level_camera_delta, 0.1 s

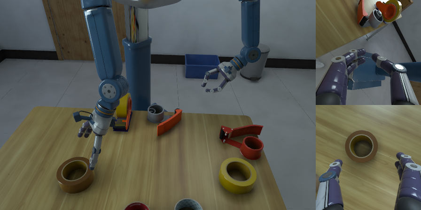R -226 569 514, -44 88 -19, -41 -1 91, 126, tips 0 -72 147, 12 73 147, -12 73 147. L 229 574 895, -75 64 -17, -58 -52 62, 13, tips 0 16 145, 12 -14 146, -12 -14 146. Camera 671, 0 60 80, 100 -1 0

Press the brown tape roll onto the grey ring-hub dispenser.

R471503469503502492500t500497499i500501499m500501499 L500500500500500500501t500500500i500499500m500499500
